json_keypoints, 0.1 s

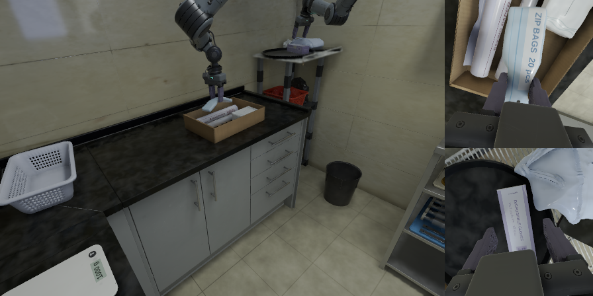R 656 -466 1155, 31 -3 -95, -10 -100 0, 76. L 349 331 964, 0 -1 -100, -90 -45 0, 37. Base. Camera -652 806 1338, 77 -38 -51, -47 -88 -6
{"right": {"points": [618.6, -461.8, 1268.6, 660.2, -418.0, 1154.5, 650.8, -513.1, 1154.6]}, "left": {"points": [348.6, 331.9, 1083.5, 323.0, 318.2, 963.6, 374.2, 343.7, 963.4]}, "base": [0.0, 0.0, 0.000]}

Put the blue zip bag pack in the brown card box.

{"right": {"points": [618.3, -461.3, 1268.7, 660.0, -417.6, 1154.5, 650.3, -512.7, 1154.6]}, "left": {"points": [381.1, 312.0, 1082.6, 354.9, 302.1, 962.6, 407.7, 321.5, 962.7]}}
